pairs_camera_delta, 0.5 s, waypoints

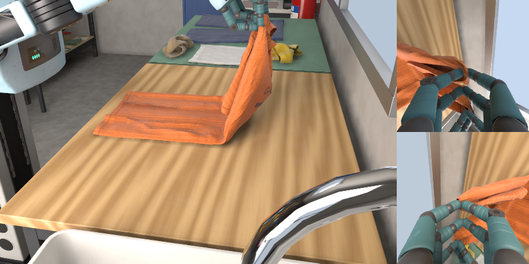R 132 -251 903, 70 63 34, -71 62 32, 0, tips 19 -10 129, 19 4 127, -19 5 127, -19 -5 127. L 158 -304 1004, 64 76 9, 65 -48 -59, 0, tips 19 11 129, 19 -6 127, -19 -5 127, -19 5 127. Base. Camera 1335, -1 -88 -47

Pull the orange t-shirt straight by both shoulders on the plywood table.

R: position x=+2 y=+1 z=+0 rotation rx=+0.1 ry=+0.1 rz=-0.2 thumb thumb_x=+0 thumb_y=+22 thumb_z=-12 index index_x=+0 index_y=-27 index_z=-19 middle middle_x=+0 middle_y=-27 middle_z=-20 ring ring_x=+0 ring_y=+28 ring_z=-20 | L: position x=+2 y=+1 z=+1 rotation rx=+0.1 ry=+0.1 rz=-0.2 grip=-1 thumb thumb_x=+0 thumb_y=-22 thumb_z=-12 index index_x=+0 index_y=+28 index_z=-20 middle middle_x=+0 middle_y=+27 middle_z=-19 ring ring_x=+0 ring_y=-27 ring_z=-19 | base forward=+0 left=+0 turn_left=+0.0
